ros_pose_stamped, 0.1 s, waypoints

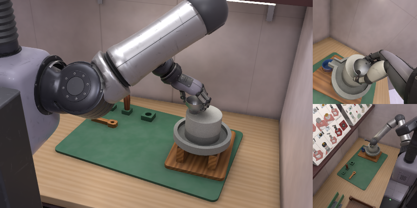R 444 -318 214, 35 -9 -93, -14 -99 5, 52, tips 12 10 105, 18 76 107, 3 73 105, -11 72 102. Base. Camera -488 -459 764, 82 23 -52, 28 -96 2
pose: {position: {x: 0.4437, y: -0.3176, z: 0.2142}, orientation: {x: 0.981, y: -0.062, z: 0.182, w: 0.036}}
gripper: {position: 0.0524}
thumb: {thumb_x: 0.0124, thumb_y: 0.0095, thumb_z: 0.1048}
index: {index_x: 0.0176, index_y: 0.0759, index_z: 0.1075}
middle: {middle_x: 0.0029, middle_y: 0.0732, middle_z: 0.1055}
ring: {ring_x: -0.0105, ring_y: 0.0719, ring_z: 0.1023}
base: {forward: 0.0000, left: 0.0000, turn_left: 0.000}

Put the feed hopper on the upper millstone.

pose: {position: {x: 0.4439, y: -0.3176, z: 0.2141}, orientation: {x: 0.981, y: -0.062, z: 0.182, w: 0.036}}
gripper: {position: 0.0498}
thumb: {thumb_x: 0.0126, thumb_y: 0.0100, thumb_z: 0.1048}
index: {index_x: 0.0176, index_y: 0.0758, index_z: 0.1074}
middle: {middle_x: 0.0028, middle_y: 0.0728, middle_z: 0.1055}
ring: {ring_x: -0.0105, ring_y: 0.0718, ring_z: 0.1023}
base: {forward: 0.0003, left: 0.0000, turn_left: 0.000}
